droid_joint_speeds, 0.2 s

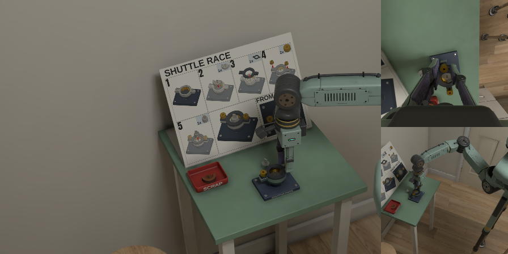R joints 21 107 -91 99 106 -86 162, 674 252 78, 0 0 -100, -100 -9 0, 24. Torso joints 619. Base. Camera -592 478 1304, 77 2 -64, -6 -99 -9

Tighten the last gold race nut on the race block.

[0.00, 0.00, 0.00, 0.00, 0.00, 0.00, 0.00, 0.80, 0.000, 0.000, 0.000, 0.00]
